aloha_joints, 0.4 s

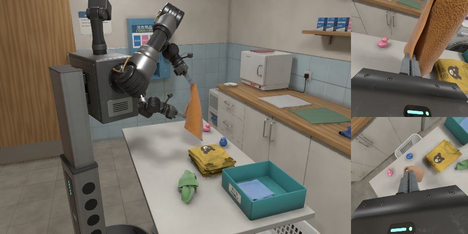R joints 134 -13 -123 97 -73 19 53, 544 -56 1190, 41 -37 -83, -70 -72 -3, 3. L joints 65 13 -121 114 67 -73 41, 531 -15 982, 84 -35 -42, -39 -92 0, 3. Torso joints 815. Base. Camera -433 -1229 1533, 56 76 -34, 80 -60 -2
[1.129, 0.233, -2.117, 1.986, 1.176, -1.269, 0.710, 0.03, 2.331, -0.228, -2.154, 1.687, -1.267, 0.326, 0.923, 0.02, 0.815, 0.000, 0.000, 0.000]

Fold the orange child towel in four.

[1.311, 0.169, -2.328, 1.995, 1.087, -1.339, 1.040, 0.00, 2.332, -0.228, -2.154, 1.686, -1.268, 0.327, 0.924, 0.00, 0.814, 0.000, 0.000, 0.000]
